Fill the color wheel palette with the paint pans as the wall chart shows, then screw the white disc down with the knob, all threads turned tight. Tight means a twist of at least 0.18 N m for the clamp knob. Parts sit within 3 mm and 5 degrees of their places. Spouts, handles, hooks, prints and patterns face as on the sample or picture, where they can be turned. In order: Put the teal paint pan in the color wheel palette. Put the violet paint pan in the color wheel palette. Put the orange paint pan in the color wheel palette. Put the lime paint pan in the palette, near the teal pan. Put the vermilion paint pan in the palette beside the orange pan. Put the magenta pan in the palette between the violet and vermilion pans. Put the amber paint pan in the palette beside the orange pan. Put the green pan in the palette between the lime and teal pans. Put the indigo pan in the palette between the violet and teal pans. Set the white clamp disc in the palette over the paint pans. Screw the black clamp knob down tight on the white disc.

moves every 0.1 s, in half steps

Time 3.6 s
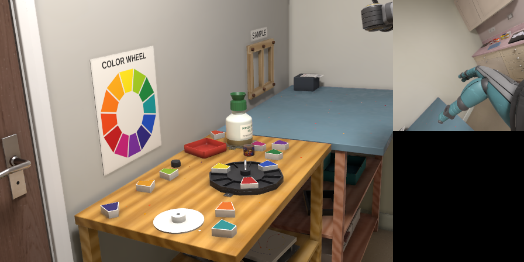C517 R653528625511520598599501489080t513490603i518589604m503590605e678511529

R498500500
R496500503500498500500
R489498510500494498500
R473496520497484494500
R453492535494472489500
R428488547491458483500
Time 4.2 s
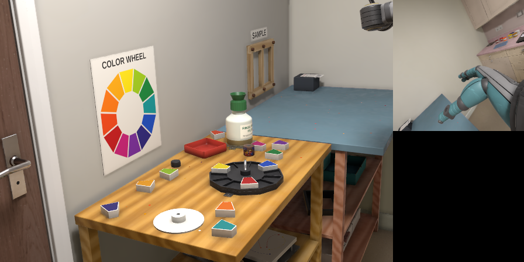C517 R648527629502521598600498498080t513490603i518589604m503590605e678511530

R403484557490444475500
R377480559491430467500
R353478556494418458500
R329476548498408448500
R312476530503398437500
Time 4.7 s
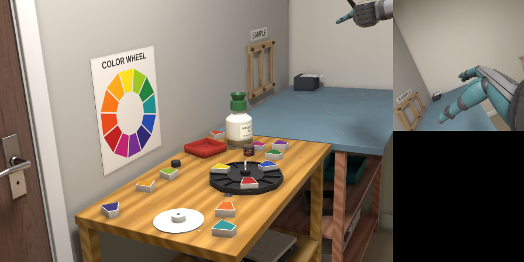C517 R620524639461531587585474547080t513490603i518589604m503590605e675512533

R299480510509392426500
R295486482518388416500
R299496455527384411500
R312510431535382408500
R333526410543382407500
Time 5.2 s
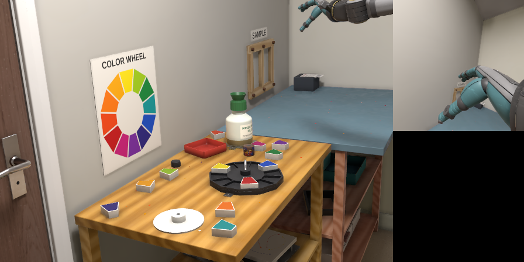C517 R581523633433555550505436577080t513490603i518589604m503590605e671513538

R359542398549382406500
R391558395553386409500e476512526
R422570398556390413500e472514528
R452578406555392421500e472516528
R477580414552398430500e474516528
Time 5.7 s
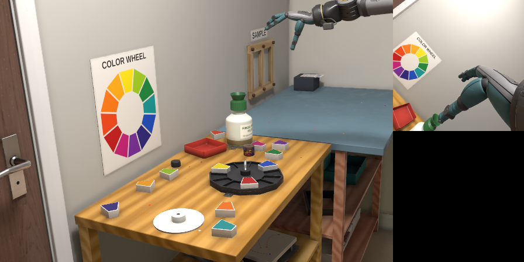C517 R562536613446580527423440523080t513490603i518589604m503590605e666516543

R499580425547404438500e476516528
R515574437541414447500e477516524
R523566448534424455500
R526554460525436464500
R526542468518448471500
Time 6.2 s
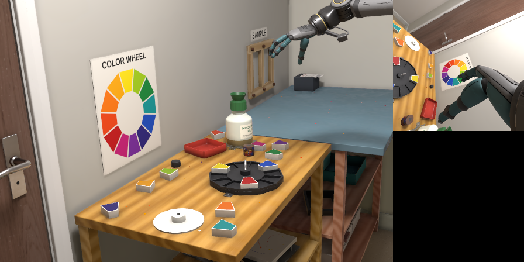C517 R565550601461589524411471464080t513490603i518589604m503590605e662518547

R521530479513462480500
R514518486508476487500
hold
hold
R500502500
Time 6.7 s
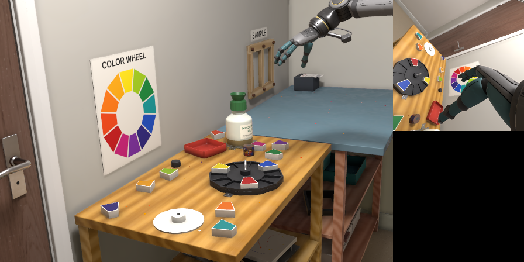C517 R568553599464591523415479451080t513490603i518589604m503590605e661519549

hold
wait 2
R506508487494510501500t500504501i500496501m500496500
R512516472488520502500m500495500
R520526457480540503500t500504501i500496501m500495500
R523534450472558502500t500506501i500497501m500499500
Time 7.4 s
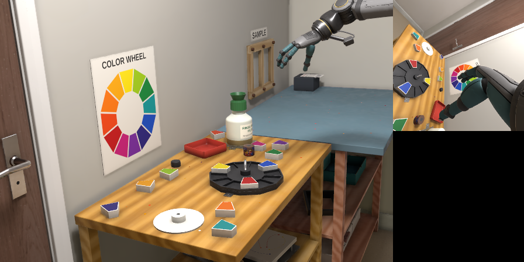C517 R569555596466591522411476460079t513493604i518585605m503585605e664517545

R525540450464576501500t500501500i500499500m500499500
R523544452462586502500
R522544456464586499500
R518542461468582501500
R515538467472578502500
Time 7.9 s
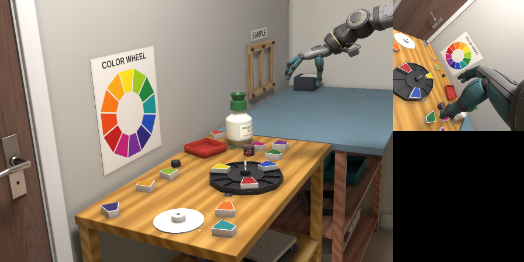C517 R574564586476596515405473519077t513495604i518584605m503584605e674512532

R512534470476572504500
R510532472479568505500
R508532474481566507500
R511536476483570509500
R511538476485574510500
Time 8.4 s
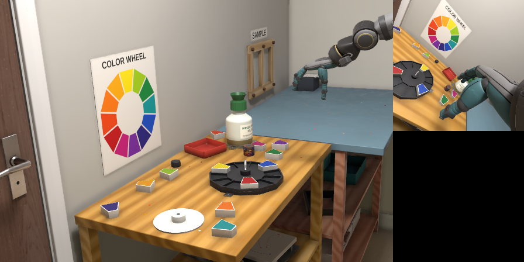C517 R577571580480597510426478563077t513495604i518584605m503584605e676511528

R512544474484580515500
R514552474483590521500
R516562471482596527500
R516572469480600531500
R516580469480598531500
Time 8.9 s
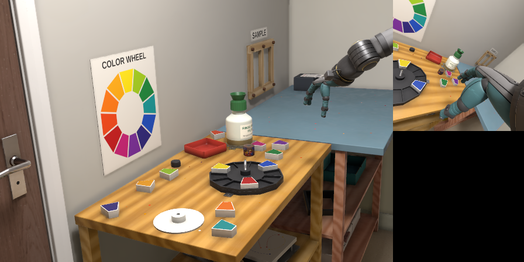C517 R580583574474596512478482596077t513495604i518584605m503584605e671512529

R514590472480590529500
R513590476481574523500
R510586484484554517500
R507570491489534510500
R503548495
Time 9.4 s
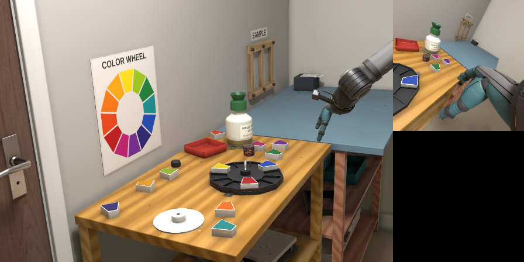C517 R582600569466593515527494596077t513495604i518584605m503584605e659516531

R502528500
hold
hold
hold
hold
hold
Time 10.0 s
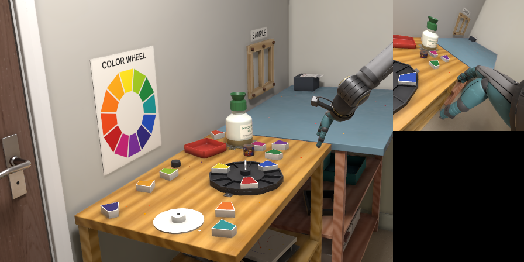C517 R582603569465593515530495595077t513495604i518584605m503584605e657517532

B505499496
B516497487
B528494477
R492504503 B539491469
B549489462
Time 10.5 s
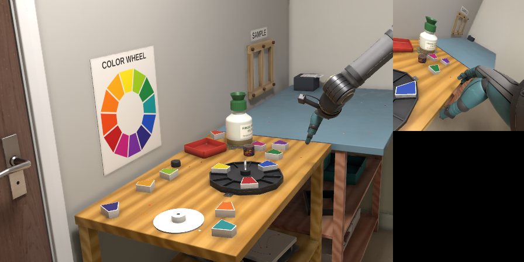C517 R575603580466593517536495593077t513495604i518584605m503584605e647517538

B556487455
B561486451
B563485449
B564485448
B561485450
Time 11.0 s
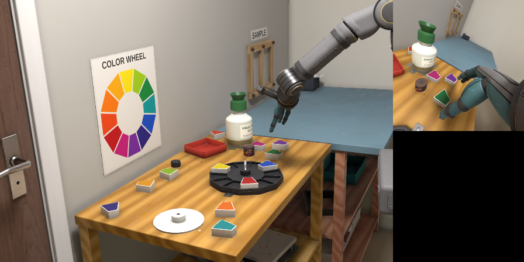C517 R557603614470593523552495585077t513495604i518584605m503584605e621517560

B556487454
B549489460
B541491468
B530493476
B518496485
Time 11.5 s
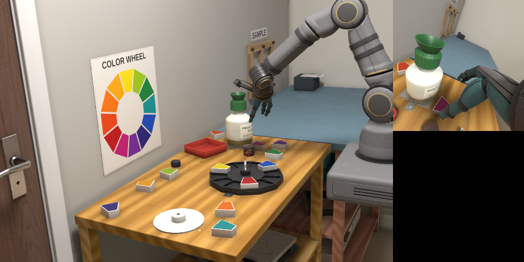C517 R547604643474593527563495578077t513495604i518584605m503584605e603517581

hold
hold
hold
hold
hold
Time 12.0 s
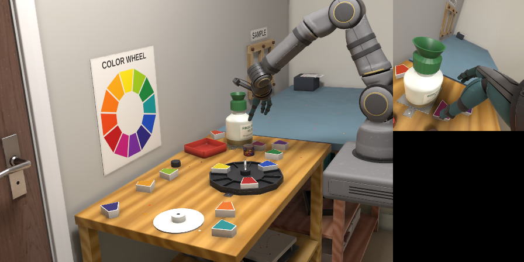C517 R547603644474593527564495577077t513495604i518584605m503584605e602517582

R497480492502492498500
R495460481503482493500
R487444455508460483500
R482440432510438472500
R474446409515418463500
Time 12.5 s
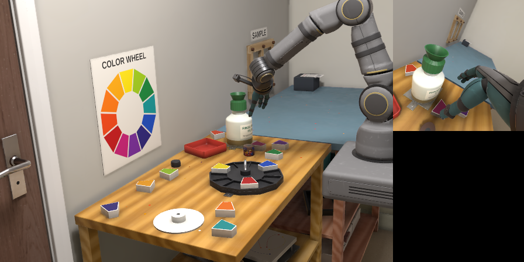C517 R546596639476594526549489587077t513495604i518584605m503584605e607514577

R472454395516404457500
R469462387517396453500
R468470383517394453500
R468476381515392453500
R468482381513390454500
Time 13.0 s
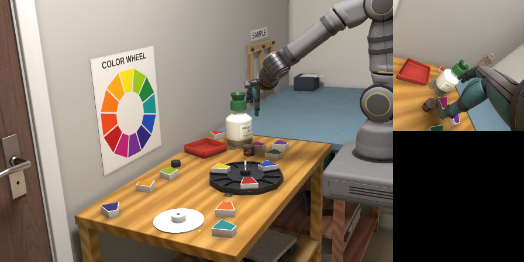C517 R540589617488596524477474594077t513495604i518584605m503584605e620511565

R468486379512390456500
R468490381510388458500
R468492379508388460500
R468494379507386463500
R466496380505386467500
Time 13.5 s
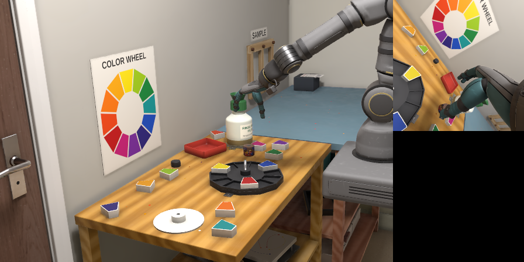C517 R534587592498596526413486548077t513495604i518584605m503584605e629511560

R466498380501384469500
R466502380500384472500
R466504378498382474500
R466508378494382477500
R466510378493382479500
